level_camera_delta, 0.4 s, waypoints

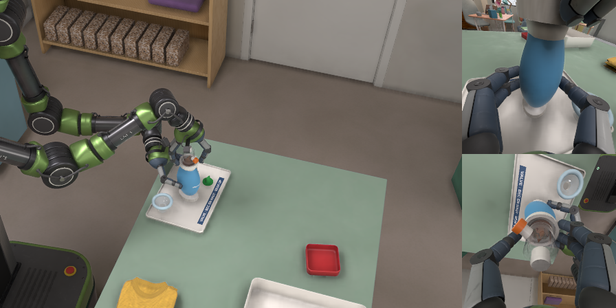R -63 1398 1330, 0 100 0, -100 0 -3, 56, tips 0 -36 145, 12 38 147, -12 36 147. L -73 1493 1334, 77 22 -60, -61 -3 -79, 54, tips 0 36 144, 12 -35 146, -12 -34 145. Base. Camera 2414, 3 72 70, 100 -5 0

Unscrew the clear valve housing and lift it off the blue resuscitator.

R500503500500609500510t500495500i500503500m500506500 L500502500500500500485t500471492i500522495m500527492 B500500500
